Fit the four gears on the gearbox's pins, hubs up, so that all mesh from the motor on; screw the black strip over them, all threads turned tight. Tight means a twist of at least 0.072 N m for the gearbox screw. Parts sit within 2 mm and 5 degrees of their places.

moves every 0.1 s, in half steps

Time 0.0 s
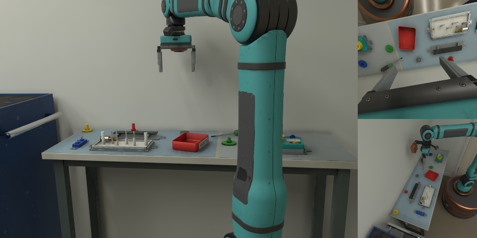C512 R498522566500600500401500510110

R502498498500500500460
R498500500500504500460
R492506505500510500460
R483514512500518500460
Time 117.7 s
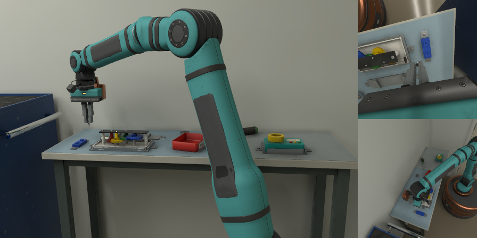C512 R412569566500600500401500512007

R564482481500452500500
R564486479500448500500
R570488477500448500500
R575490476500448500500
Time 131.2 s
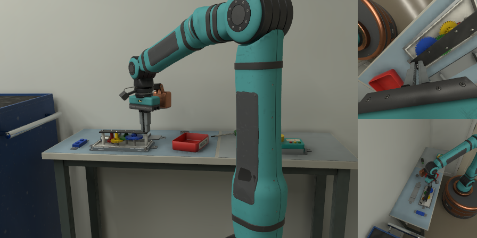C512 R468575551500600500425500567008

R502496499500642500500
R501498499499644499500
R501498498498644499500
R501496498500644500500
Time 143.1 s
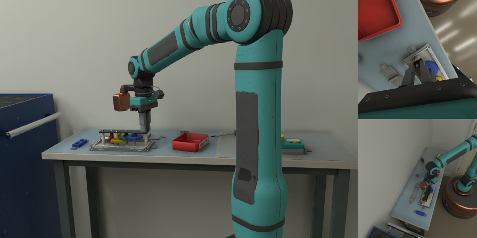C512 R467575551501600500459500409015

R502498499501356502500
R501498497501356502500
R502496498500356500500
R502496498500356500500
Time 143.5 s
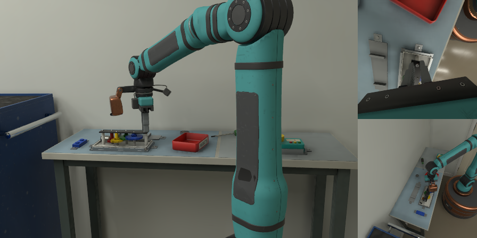C512 R468575551500600500535500406015

R502496499500356500500
R503498499500356500500
R501498498500358500500
R502498499500358500500
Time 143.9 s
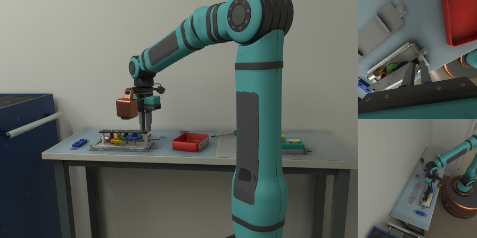C512 R468575551500600500591500459015

R501498497500356500500
R501496497500356500500
R502496498500380500500
R500496498500422500500
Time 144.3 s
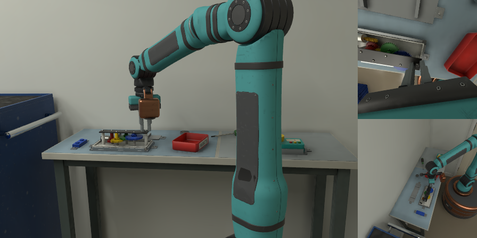C512 R468575551499600500595501531015

hold
R501498498
hold
hold
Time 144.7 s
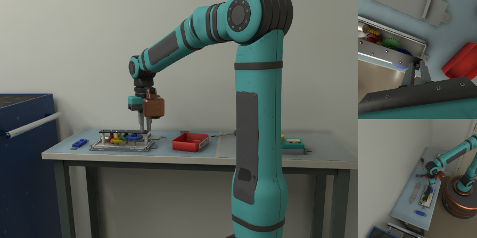C512 R467575551500600500592500540015

R503498499500500500485
hold
hold
hold
R501498498500524500500
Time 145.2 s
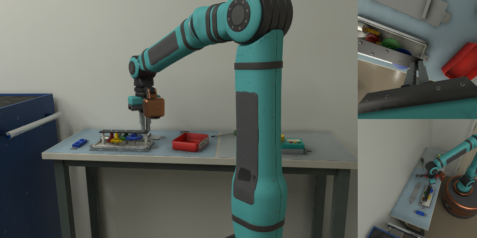C512 R468575551500600500592500540008

R501498498500566500500
R501498498500606500500
R501498498500630500500
R502498498500638500500
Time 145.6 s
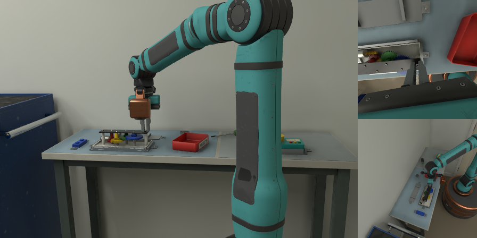C512 R467575551500600500599500487008

R502498498500642500500
R501498498500642500500
R502498499500644500500
R502498499500644500500
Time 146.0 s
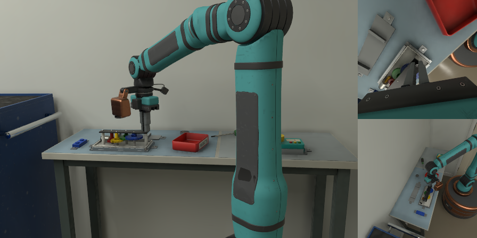C512 R468575551500600500561500421008

R501498499500644500500
R501498498500644500500
R501498498500644500500
R502498498500644500500
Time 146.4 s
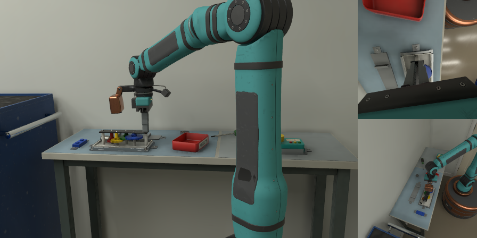C512 R468575551500600500487500401008

R502498498500642500500
R501498498500642500500
R501498497500642500500
R500498497500644497500
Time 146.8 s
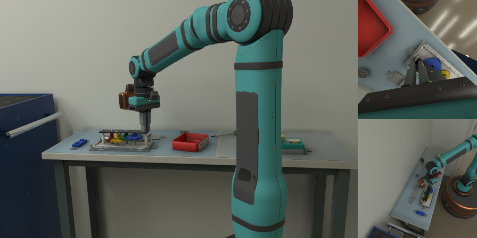C512 R468575551499600500421499439008

R503498497500644497500
R501498498501644498500
R503498499500644500500
R502498498500644500500
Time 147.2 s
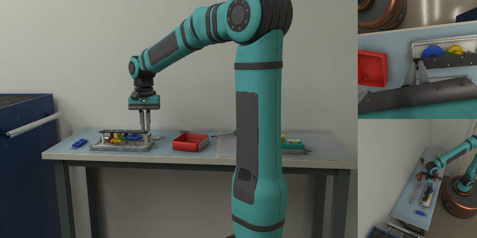C512 R468575551500600500401500513008

R502498498500644500500
R501498498500644500500
R501498497500644500500
R500498497499644498500
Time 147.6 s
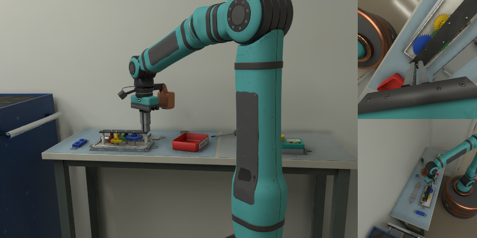C512 R468575551499600500440500580008

R501498499499642499500
R501498498498642499500
R501498498500642500500
R502498498500644500500
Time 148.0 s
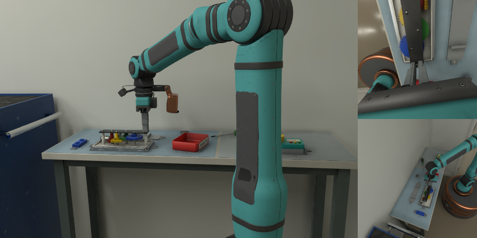C512 R468575551500600500513500599008

R502498498500644500500
R501498498500620500500
R501498497500578500500
R502498499500538500500
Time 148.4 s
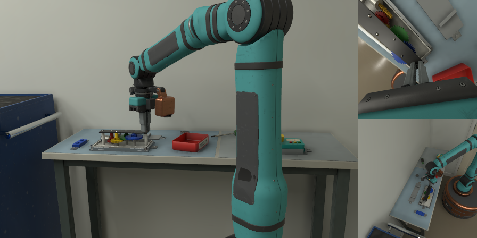C512 R468575551500600500567500574008

hold
hold
hold
R501498499500500500510
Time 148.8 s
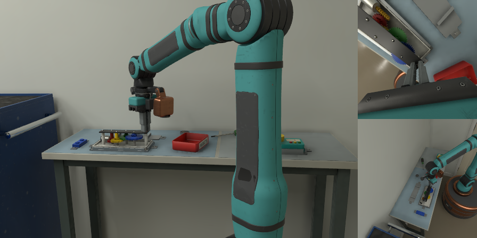C512 R468575551500600500570500572008

R501498499500500500507
hold
hold
R503496497500494500500
R503496497500456500500
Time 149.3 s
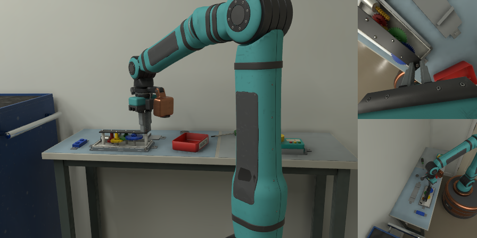C512 R468575551500600500569500572015

R501496499500414500500
R500498497500380500500
R501498497500364500500
R501498497500358500500
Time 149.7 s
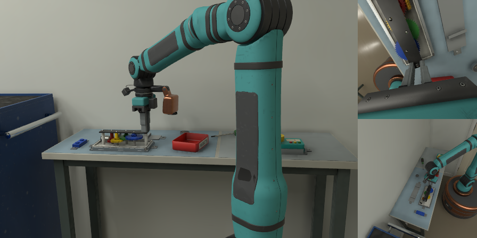C512 R467575551500600500523500597015

R501496498500356502500
R502496498500356502500
R502496498502356500500
R503498499502358501500
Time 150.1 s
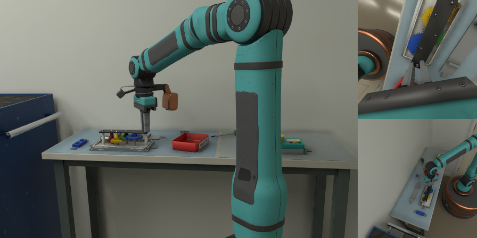C512 R468575551500600499447500585015

R501498498502358501500
R501498499500358500500
R502496499500356500500
R501496497500356500500
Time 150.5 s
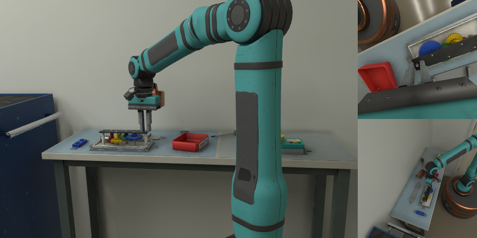C512 R468575551500600500403500523015

R501496498500356502500
R502498498500356502500
R502498498500356502500
R503498499500356500500
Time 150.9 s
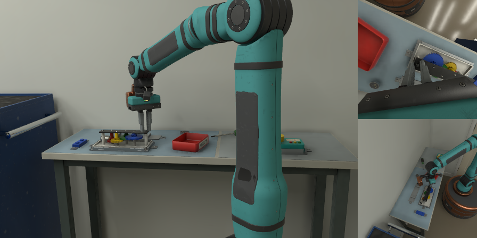C512 R468575551500600500415500447015

R501498498502358501500
R501496499501358501500
R500496497501358502500
R501496497500356500500
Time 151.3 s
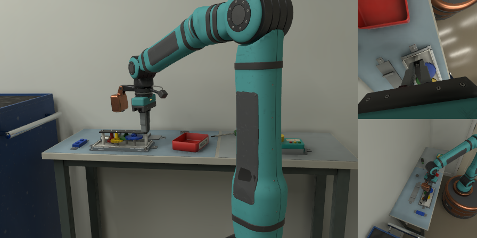C512 R467575551500600500477500403015

R501498498500356500500
R502498498500356500500
R502498498500356500500
R503498499500356500500
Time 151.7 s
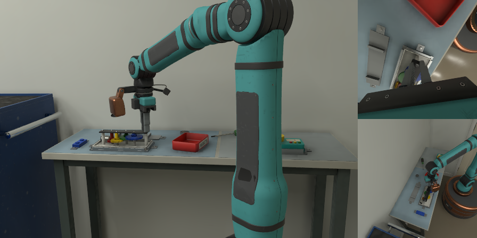C512 R467575551500600500553501415015

R501498498500356500500
R501498499500356500500
R502496499500358500500
R502496499500358500500
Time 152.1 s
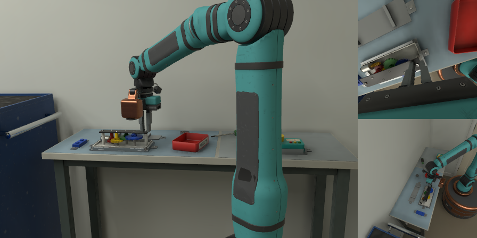C512 R468575551499600500597501477015

R501496498500364500500
R502498498500400500500
R500498498500442498500
hold
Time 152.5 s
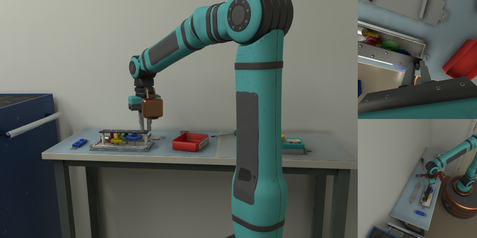C512 R468575551499600500593501537015

hold
hold
R503496497500500500485
hold
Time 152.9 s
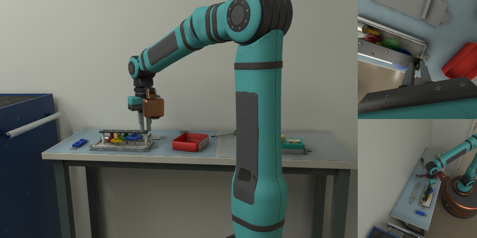C512 R467575551500600500592500540015

hold
hold
R501496498500508500500
R501498498500544500500
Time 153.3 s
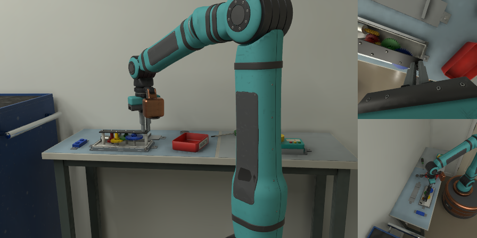C512 R468575551500600500592500538008

R501498498500586500500
R501498498500620500500
R500498498500636500500
R502498498500642500500
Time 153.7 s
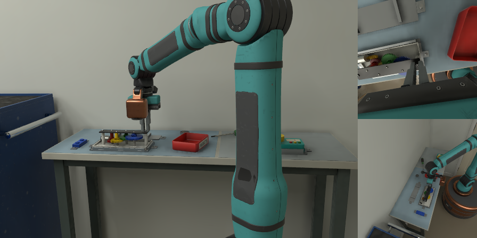C512 R467575551500600500597500477008

R502498498500642500500
R502498499501644502500
R502498499503644501500
R502498499503644500500
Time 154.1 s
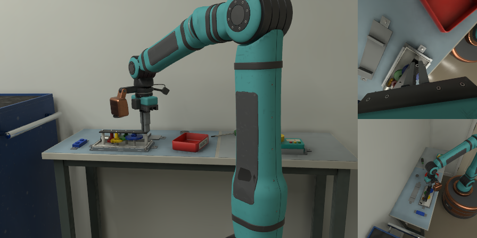C512 R468575551500600500552500415008

R501498498500644500500
R501498498500642500500
R501498498500642500500
R502498498502644500500
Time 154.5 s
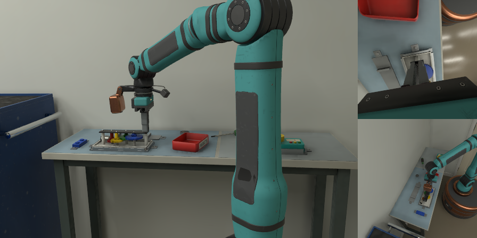C512 R468575551500600499477499403008

R502498498502644500500
R501498497502644499500
R502498499500644500500
R501498499500644500500
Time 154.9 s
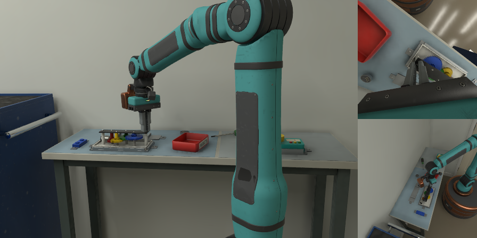C512 R467575551500600500415500448008

R501498498500644500500
R501498498500642500500
R502498499501642498500
R502498498500644498500
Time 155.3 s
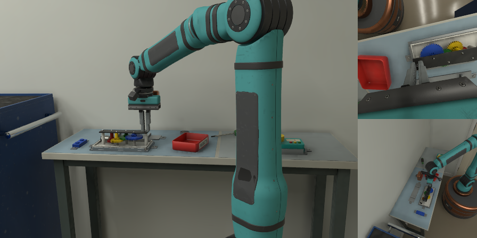C512 R467575551500600500403500523008

R502498498500644498500
R501498497499644498500
R501498497500644500500
R503498497500644500500
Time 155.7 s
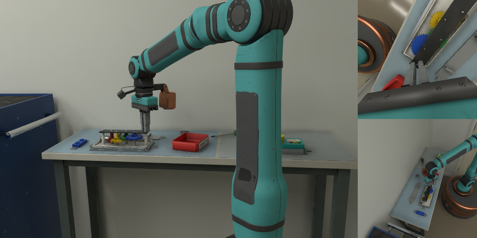C512 R467575551500600500448500585008

R502498497500644500500
R501498498500642500500
R500498498498642500500
R502498498498644500500
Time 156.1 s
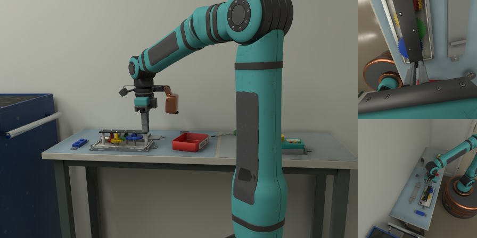C512 R468575551500600500523500597008

R502498498498636500500
R501498497500600500500
R502498499500558500500
hold
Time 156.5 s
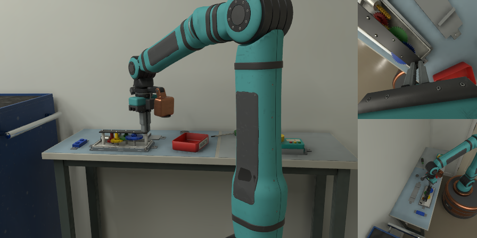C512 R468575551500600500569500572008

hold
hold
hold
R501496499500500500510
R501496499500500500507
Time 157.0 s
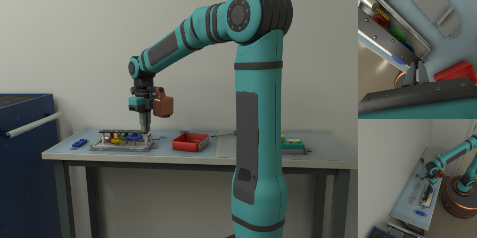C512 R468575551500600500570500571011

hold
hold
R501498496500476500500
R500498497500434500500
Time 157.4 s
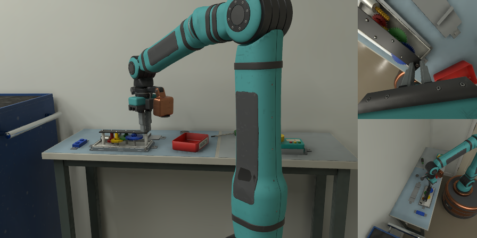C512 R468575551500600500569500572015

R500498497500394500500
R502498499501370502500
R502498499501360502500
R503496497501358502500
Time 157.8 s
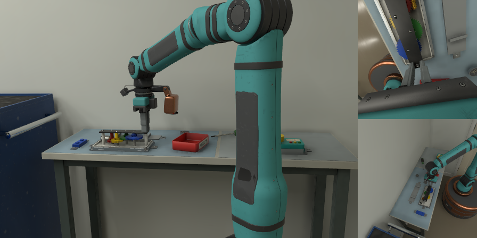C512 R467575551500600500514500599015

R502496498500356500500
R502496498500356500500
R502498499500356500500
R501498498500356500500
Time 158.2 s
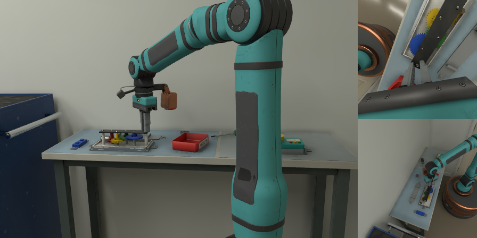C512 R467575551500600499440501580015

R501498498502356501500
R501496499501356501500
R502496496501356502500
R503496497500356500500
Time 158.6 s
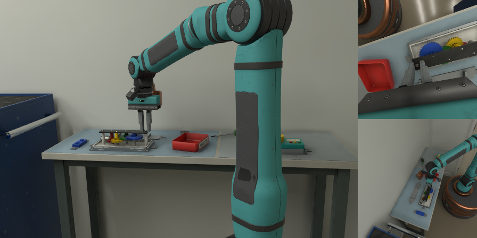C512 R467575551500600500401500513015

R502498498500356500500
R502498498500358500500
R501498498499358502500
R501496498499356502500
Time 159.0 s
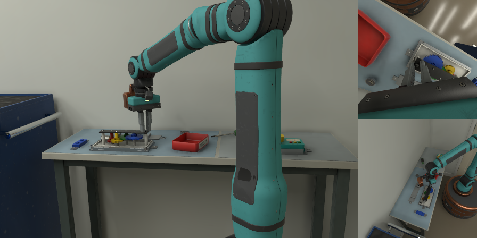C512 R468575551501600500420500439015

R501496498500356503500
R502496499501356502500
R502498499500356500500
R502498499500356500500
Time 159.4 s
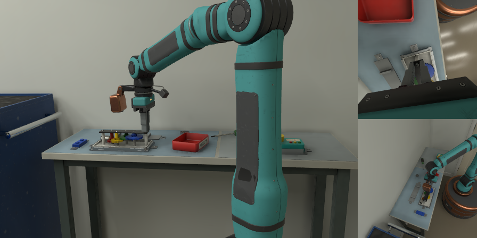C512 R468575551500600500487500401015

R502498500500356500500
R502496498500356500500
R502496499500356500500
R501496498500356500500
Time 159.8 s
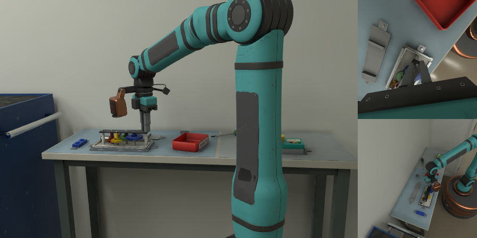C512 R468575551500600500561500421015

R501498498500358500500
R500498497500358500500
R501498497500356500500
R501498497500356500500
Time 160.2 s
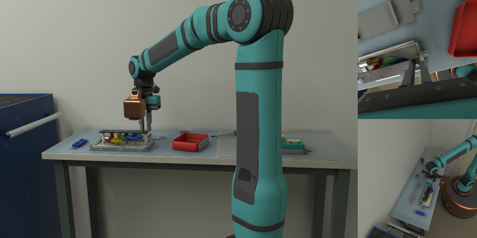C512 R467575551500600500599500487015

R502498498500380500500
R502496498500422500500
hold
hold
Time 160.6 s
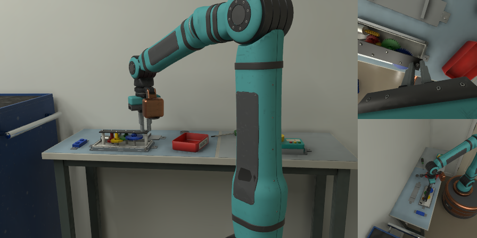C512 R468575551499600500592501539015

R501498498
hold
R501498498500500500485
hold
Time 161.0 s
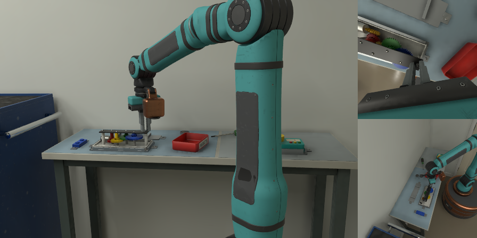C512 R467575551500600500592500540007

hold
hold
R503498499500524500500
R503498499500566500500
R503498499500606500500
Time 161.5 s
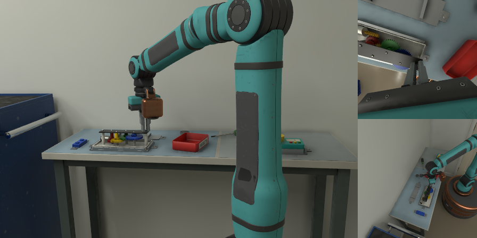C512 R467575551500600500595500530007

R501498498500630500500
R502498498500638500500
R502498498500642500500
R501498498500642500500
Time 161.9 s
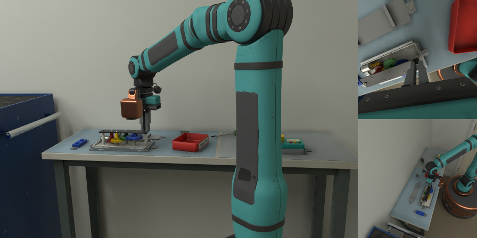C512 R467575551500600500591500459007

R501498497500644500500
R500498497500644500500
R501498499500644500500
R501498498502644501500
